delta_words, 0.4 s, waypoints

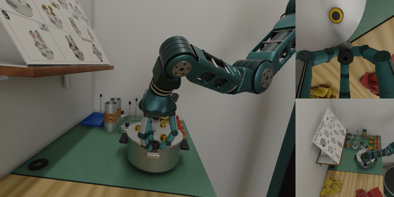R 34 215 383, 0 100 0, 36 0 -93, 25, tips 0 -20 151, 19 11 152, -18 10 151. Base. Camera 341, 2 22 97, 100 -7 0

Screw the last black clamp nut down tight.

R up 1 near 2 cw 19 open 2t500499500i501500500m499501500 B500500500
